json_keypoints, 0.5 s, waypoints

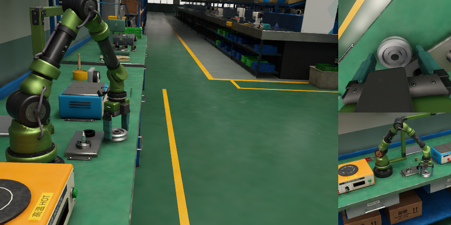R 203 315 881, 0 0 -100, -52 -85 0, 94. Camera 312 -862 1353, 7 95 -31, 100 -5 5
{"arm": {"points": [202.7, 315.5, 1000.6, 232.4, 363.9, 880.5, 172.6, 267.0, 880.7]}}

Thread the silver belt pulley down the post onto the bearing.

{"arm": {"points": [202.4, 315.6, 986.9, 224.2, 351.3, 866.9, 180.3, 279.9, 866.9]}}
